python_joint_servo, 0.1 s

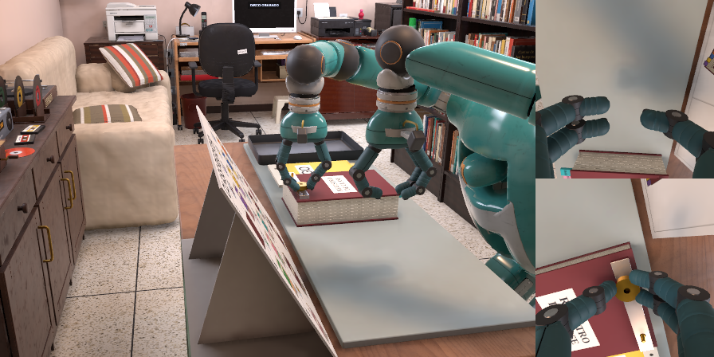R joints 133 35 -81 65 106 -95 79, 576 10 94, 0 0 -100, 95 -32 0, 14, tips 0 -16 144, 12 13 145, -12 18 146. L joints 129 78 -75 97 -70 103 45, 510 248 147, -1 0 -100, 100 -9 -1, 27, tips 0 23 129, 12 -21 130, -12 -21 130. Torso joints 359. Base. Camera 932 1011 488, -26 -90 -34, -96 27 0
right.servo_j([2.318, 0.604, -1.416, 1.143, 1.846, -1.654, 1.375])
right.gripper.move(0.014)
right.move_thumb(0.000, -0.016, 0.144)
right.move_index(0.012, 0.013, 0.145)
right.move_middle(-0.012, 0.018, 0.146)
left.servo_j([2.247, 1.356, -1.303, 1.692, -1.223, 1.799, 0.793])
left.gripper.move(0.027)
left.move_thumb(0.000, 0.023, 0.129)
left.move_index(0.012, -0.021, 0.130)
left.move_middle(-0.012, -0.021, 0.130)
torso.move(0.359)
base.move(0.000, 0.000, 0.000)

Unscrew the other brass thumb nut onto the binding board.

right.servo_j([2.297, 0.611, -1.378, 1.148, 1.818, -1.679, 0.904])
right.gripper.move(0.000)
right.move_thumb(0.000, 0.007, 0.133)
right.move_index(0.012, -0.001, 0.139)
right.move_middle(-0.012, -0.002, 0.138)
left.servo_j([2.248, 1.354, -1.303, 1.691, -1.223, 1.800, 0.795])
left.gripper.move(0.028)
left.move_index(0.012, -0.022, 0.131)
left.move_middle(-0.012, -0.022, 0.131)
